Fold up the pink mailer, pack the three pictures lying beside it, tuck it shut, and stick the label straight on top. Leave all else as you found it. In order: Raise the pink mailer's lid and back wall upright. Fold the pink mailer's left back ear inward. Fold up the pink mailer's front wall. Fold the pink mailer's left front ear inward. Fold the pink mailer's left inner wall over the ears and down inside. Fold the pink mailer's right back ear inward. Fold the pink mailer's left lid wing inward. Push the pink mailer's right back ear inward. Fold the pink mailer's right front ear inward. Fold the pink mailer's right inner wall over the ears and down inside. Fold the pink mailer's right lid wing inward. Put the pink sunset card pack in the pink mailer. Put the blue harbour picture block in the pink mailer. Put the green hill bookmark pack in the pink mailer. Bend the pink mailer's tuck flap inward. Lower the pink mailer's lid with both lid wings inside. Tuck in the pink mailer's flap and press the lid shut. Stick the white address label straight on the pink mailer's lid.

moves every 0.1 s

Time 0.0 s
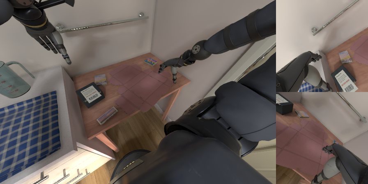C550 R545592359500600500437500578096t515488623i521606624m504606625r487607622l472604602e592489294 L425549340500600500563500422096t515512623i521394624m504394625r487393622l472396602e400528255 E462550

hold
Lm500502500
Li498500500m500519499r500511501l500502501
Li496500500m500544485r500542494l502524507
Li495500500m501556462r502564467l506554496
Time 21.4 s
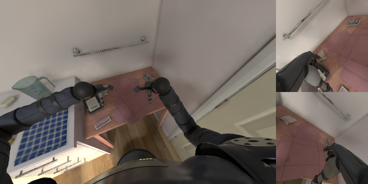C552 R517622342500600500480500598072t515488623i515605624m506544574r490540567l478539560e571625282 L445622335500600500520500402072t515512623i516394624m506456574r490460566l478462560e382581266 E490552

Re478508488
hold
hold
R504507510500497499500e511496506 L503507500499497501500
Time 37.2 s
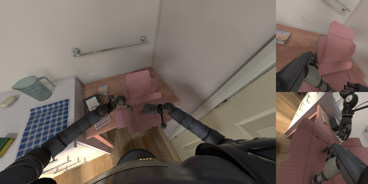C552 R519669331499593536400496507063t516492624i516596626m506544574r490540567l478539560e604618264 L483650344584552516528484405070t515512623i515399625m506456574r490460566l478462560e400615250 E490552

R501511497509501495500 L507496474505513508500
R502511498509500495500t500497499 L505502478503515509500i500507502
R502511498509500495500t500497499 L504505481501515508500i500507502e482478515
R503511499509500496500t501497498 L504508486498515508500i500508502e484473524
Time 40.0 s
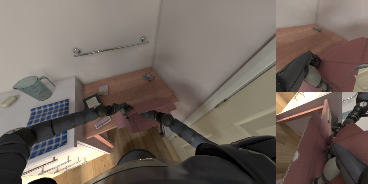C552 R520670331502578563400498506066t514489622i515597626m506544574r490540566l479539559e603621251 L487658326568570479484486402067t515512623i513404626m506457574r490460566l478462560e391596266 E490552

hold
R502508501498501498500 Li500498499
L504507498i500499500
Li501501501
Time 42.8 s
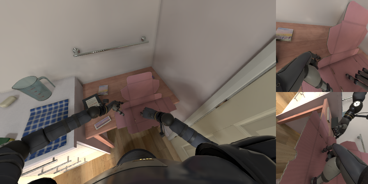C552 R520668330504579561400499507063t518491622i519595626m506544574r490540566l478539559e602621250 L472660335578562498517476404072t515512623i515394624m506456574r490460566l478462560e388600254 E490552

R501490500t497497501i497506499
R500496500i496510498
R500499500i497509497
Ri498505498
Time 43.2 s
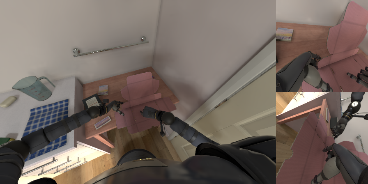C552 R520665331504579561400500507070t516488623i516603625m506544574r490540566l478539559e603620251 L471660335578562498517476404072t515512623i515394624m506456574r490460566l478462560e387600254 E490552

hold
R501500501498499500500t499507501i499493500 Lt500488502i500507502
R503500505495497500500t500511501i500488500 Lt500484502i500511502
R505500510491494500500t500514501i500488501 Lt500485501i500511501
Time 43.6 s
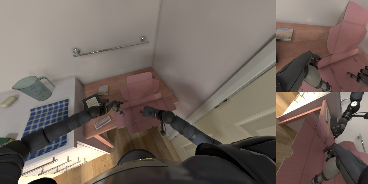C552 R520665332503581559400500505061t515494624i515596625m506544574r490540566l478539559e604619255 L471660335578562498517476404059t515503625i515400625m506456574r490460566l478462560e387600255 E490552

R507500512488492499500t500512501i500492501r500500499 Lt500490500i500512500
R509500514486491499500t500502500i500498500 L499501501500499500500t500492499i500511499
R509499514485490499500t499506500i500494500 L497501501t500495500i500510500
R509499514485490499500t500520499i501480499m500500498r500500498l501500498 L495501502499499501500t500495500i500505500
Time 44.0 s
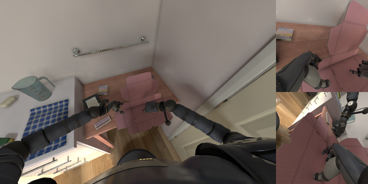C552 R523665337498591542400502491048t515503625i515588626m506544574r490540566l478539559e609611272 L471660335578562499518476404041t515491624i515415625m506456574r490460566l478462560e387601254 E490552

R508500514485491500500t500503500i500497500m501500500r501500500l501500500 L493501503499498501500t500496500i500504500r500500499l500499499
R506504512487492500500t500496500i500506500m500500501r500500501 L493501503t500488499i500512499m500500498r500500498l501499498
R503509506492495500500 L493502502500499501500t500499500i500503500m500500501r500500499l501500499
R500512501497498500500l500500501 L493501502500498501500t500502500i500498500m500500501r500500501e497497501
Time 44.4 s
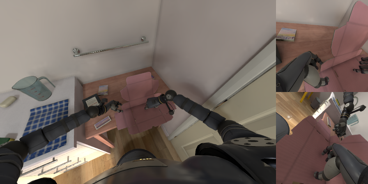C552 R526667341495597524402500479044t515506625i515587626m506543574r490540566l479539559e606608282 L468661336577564500520475405028t515483624i515424625m506456573r490460565l479461559e387600254 E490552

R497511500499499500500 L493501502r500500501l500500501e497497500
R495509500500498500500 L494501502500499501500e499499499
R492509500500497499500i500503500 L493502503500499501500e499499499
R489509501499496499500 L493503505500498500500e499499499
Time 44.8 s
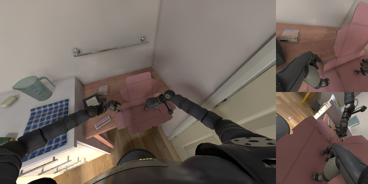C552 R524669342493597524403499476047t515502625i514584626m506544575r490540566l479539560e604610284 L465661338576565502522476406036t515489624i515418625m506456575r490460566l479461560e386599255 E490552

R488509501499496499500t500503500i501508500 L493503505500498500500
R490510500500497499500i501509499 L494502503
R494513498500498499500t500505500i502510499
R497514498i502509499
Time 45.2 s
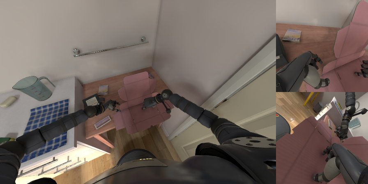C552 R520669342493597524404499472049t515501624i514585625m506544575r490540566l479539560e601611286 L463662338576565503524476406036t515489624i515418625m506456575r490460566l479461560e385599254 E490552

R498514498t500507500
Ri502511500
Rt501508500i503511500
Rt501509501i503512500
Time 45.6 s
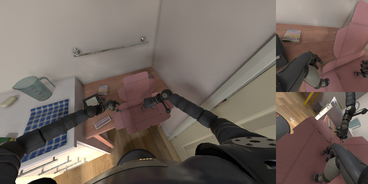C552 R520669343492597524404499472048t514502624i514587625m506544575r490540566l479539560e601611286 L462662339576565503524476406036t515489624i515418625m506456575r490460566l479461560e385599254 E490552

hold
Rt501508501
Rt501509500i503508499 L499502503
Rt501508501i503506500
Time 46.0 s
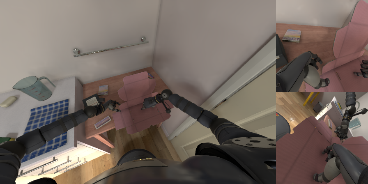C552 R520669343493597525404500472050t514502624i514591625m506544575r490540566l479539560e601611286 L462662339576565503524476406036t515489624i515418625m506456575r490460566l479461560e385599255 E490552

Rt501509501i502496501m500500499r500500499l500500499
Rt501513501i501490501m500500497r500500497l500500497 L499501502
Ri501489500l501500497
Rt502520500i502484500m500500497r500500497 L500501502
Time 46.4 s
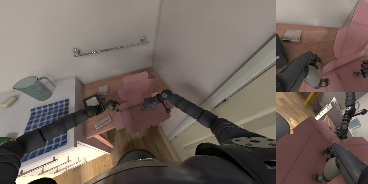C552 R520669342492597524404499472048t513502624i514588626m506544572r490540564l479539557e601611286 L463662339576565503524476406036t515489624i515418625m506456575r490460566l479461560e386599255 E490552

Rm500500497r500500497l501501497 L505499500499501501500
Rt503514500i502490500m500500497 L511496497499502501500
Rt504507500i502494500m500500497r500500497 L514493490499501502500
Rt504503500i502497500m500500497r500500497l500500498 L515491483498499503500
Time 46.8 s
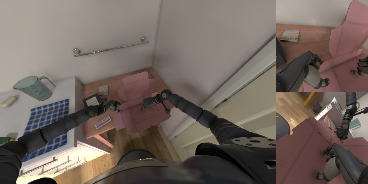C552 R519669342492597524404499472041t512509624i514586625m506544569r490540561l479540555e601611286 L467660336575566501523476406036t515489624i515418625m506456575r490460566l479461560e386600254 E490552

Rt503501500i501498500m501500497r500501498l500501498 L515491481497497504500
R503514499t503499501i501499501l500501499 L518492482497497504500
Ri501500501m500500501r500502501l500500501 L523494486498498507500
Rt504498501i502501501m500500502r500501502l500499502 L525494491500498511500i500502501
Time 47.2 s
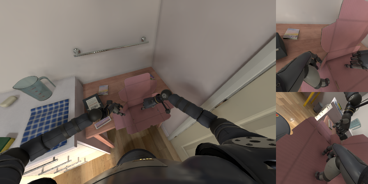C552 R519669342492597524404499472041t511509624i513586625m507544566r490541559l479541553e601611287 L474656328570572502529475408037t515489624i515416625m506456575r490460566l479461560e389605250 E490552

R503514500m500500503r500500503l500499503 L524496497502498513500i500503501
Ri502502500m500500503 L521498501503498515500e522513517
Rt503497500m500500503r500499502l501500502 L519500503503499516500i500504500
L517502505504499516500
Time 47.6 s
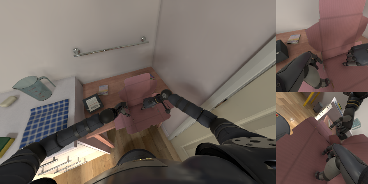C552 R519669342492597525404499472040t512509624i514586625m507544570r490541562l478540556e601611287 L483655327552585507536485408037t515489624i515417626m506456575r490460566l479461560e399611257 E490552

Rt503496500m500500502r500500502l501500502 L517504506504500516500
L516506506503500516500
L514506506503499514500i501501500
L511505505502499511500
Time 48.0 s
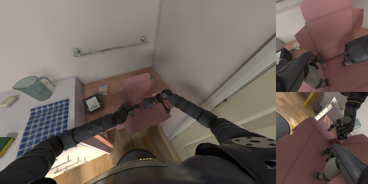C552 R519669342492597524404499472041t512509624i514586625m507544572r490541564l479540558e601611287 L489657329531594512540499408036t515489624i514419626m506456575r490460566l479461560e411615264 E490552

Rm500500501 L506503504501500507500i501500499
Ri501502500 L502502503
Li501499500
hold
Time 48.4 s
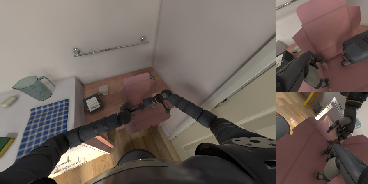C552 R519669342492597525404499472041t512509624i514586625m507544573r490541564l479540558e601611287 L490657330525596514540503408036t515489624i515419625m506456575r490460566l479461560e414616266 E490552

hold
Li500499500
hold
Li500499500
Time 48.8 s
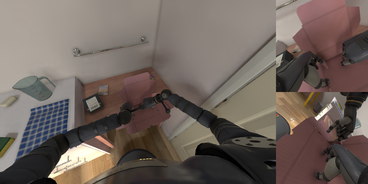C552 R519669342492597525404500472041t512509624i514586625m507544573r490541564l479540558e601611287 L490657330525596514540503408036t515489624i516418625m506456575r490460566l479461560e414616266 E490552

hold
Li500499500
L501502502
hold
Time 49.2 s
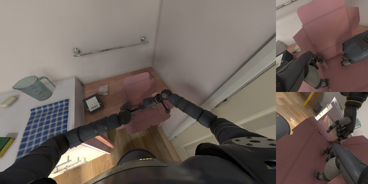C552 R519669342492597525404500472041t512509624i514586625m507544573r490541564l479540558e601611287 L490657330525596514540503408037t515489624i515418625m506456575r490460566l479461560e414616266 E490552

hold
L497500502499501495500
L492498501497501490500i499500500
L486496500496501487500e473491488
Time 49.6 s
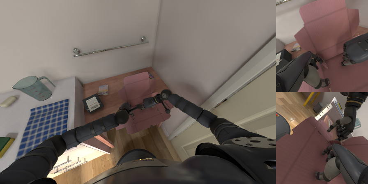C552 R519669342492597525404500472041t512509624i513587625m507544573r490541564l479540558e601611287 L488657329532594512539498408037t515489624i515417625m506456575r490460566l479461560e410615264 E490552

L483496500496501484500e469489485
L481497501496501482500e468488482
L480499501495501482500
L476500501496501484500i501500500
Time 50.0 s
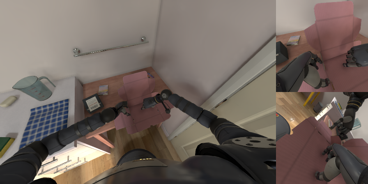C552 R519669342492597525404500472041t512509624i514586625m507544573r490541564l479540558e601611287 L481655328555583506535483408037t515489624i514417625m506456575r490460566l479461560e397610256 E490552

L473500500499501487500
L478497496505499496500
L485494491511497506500
L492493488513497511500
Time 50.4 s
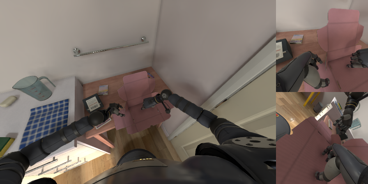C552 R519669342492597524404500472041t512509624i514586625m507544573r490541564l479540558e601611287 L472653325561579513535488407037t515489624i515417625m506456575r490460566l479461560e389607245 E490552

L497494488513497513500
L505497487513497512500
L515501485513498511500e517519486
L529506482514498509500e527525486
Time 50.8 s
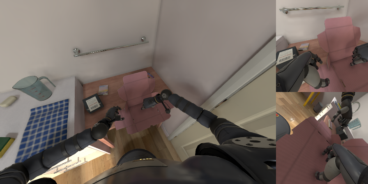C552 R519669342492597525404500472041t512509624i514586625m507544573r490541564l479540558e601611287 L473651319544584531538513409037t515489624i515417625m506456575r490460566l479461560e393613238 E490552

L540509480514499508500e536530485
L544511479514499508500e541529484
L543511480515499508500e541525485
L539512481515499508500
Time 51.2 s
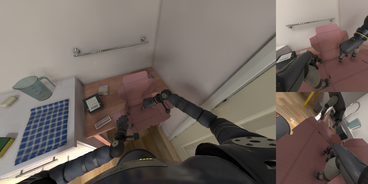C552 R519669342492597525404500472041t512509624i514586625m507544573r490541564l479540558e601611287 L489655311535581547537534414037t515489624i515417625m506456575r490460566l479461560e411625232 E490552

L534512482515499509500
L530512483515498510500
L528514483515498510500
L527517485513498509500
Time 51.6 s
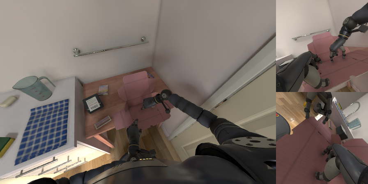C552 R519669342492597525404500472041t512509624i514586625m507544573r490541564l479540558e601611287 L505660302520571568531561427037t515489624i515417625m506456575r490460566l479461560e427631227 E490552

L523520490511498507500
L514522501507499504500e522504507
L505521512
L497510519499500500500
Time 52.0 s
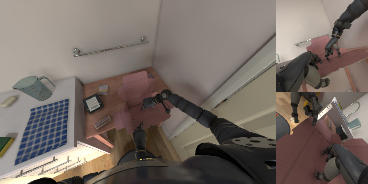C552 R519669342492597525404500472041t511509624i513586625m507544573r490541564l479540558e601611287 L511669302514563576528571436037t515489624i515417625m506456575r490460566l479461560e437633229 E490552

L493497521497500500500
L493483517495500499500
L495473513494500497500
L494471516493500497500t499496500
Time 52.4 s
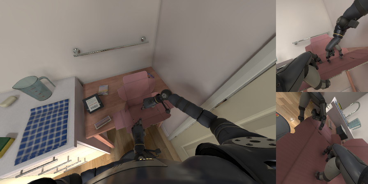C552 R519669342492597525404500472041t511509624i513586625m507544573r490541564l479540558e601611287 L509663308515568572529566431042t515494624i515417625m506456575r490460566l479461560e434633230 E490552

L492473523492500497500t500493500e489497510
L490479529492500497500t500491500e490497515
L488487533493500497500t500489500e492497516
L487495534493500497500t500488500e493496517
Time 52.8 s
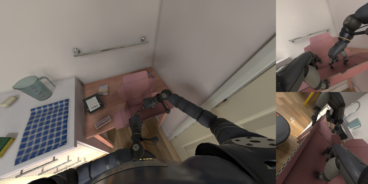C552 R519669343493597525404500472041t511509624i513587625m507544573r490541564l479540558e601611287 L505654318519575564532557424043t515495624i515417625m506456575r490460566l479461560e430631235 E490552

L487503534494500498500t500487500e494496518
L489508530495499498500t500488500
L491510523496499498500t500488500
L495507514
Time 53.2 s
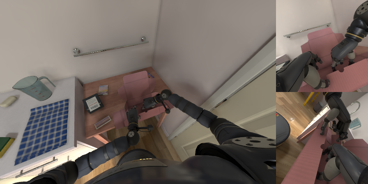C552 R519669342493597525404500472041t511509624i513587625m507544573r490541564l479540558e601611287 L500656328522579557534549420039t515490624i515417625m506456575r490460566l479461560e428630241 E490552

Lt500489499
Lt499490499
hold
hold
Lt498493499
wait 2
Lt497494500
L498502505500500501500
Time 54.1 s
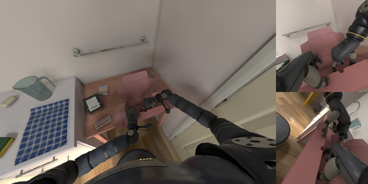C552 R519669343493597525404500472041t511509624i513587625m507544573r490541564l479540558e601611287 L500656329522579557535548419035t516487624i515417625m506456575r490460566l479461560e428630241 E490552

Lt497495500
L498503504
L499503503
L501499498502499501500t497495499
